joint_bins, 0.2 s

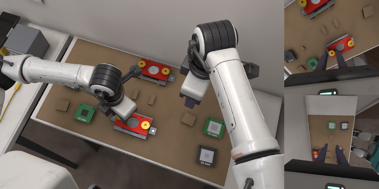R joints 129 4 -125 59 -41 89 128, 530 -60 197, -1 0 -100, -100 -6 1, 35. L joints 89 34 -80 107 -88 99 64, 422 120 48, 0 0 -100, -16 -99 0, 33. Torso joints 287. Camera 252 -98 844, 31 22 -92, 51 -86 -4

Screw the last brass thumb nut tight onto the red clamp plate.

128 128 128 128 128 128 128 69 128 128 128 128 128 128 215 66 128
